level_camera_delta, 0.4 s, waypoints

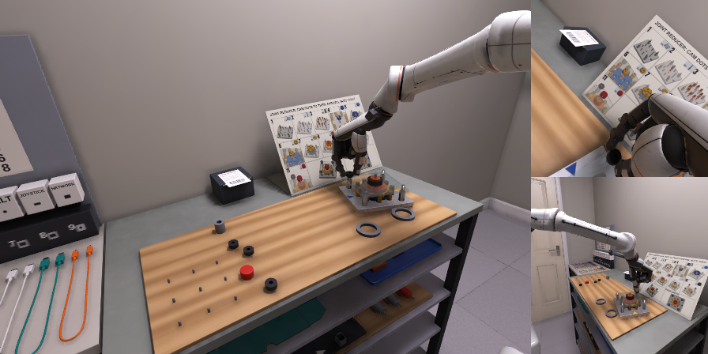R 239 367 804, 3 100 -3, -65 4 76, 0, tips 5 53 176, 37 80 178, 9 63 98, -14 59 88, -31 58 79. Base. Camera 1257, -3 42 91, 100 8 0

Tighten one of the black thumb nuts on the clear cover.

R500500500t513501499i491498498m500500500r500500499l501500499 B500500500
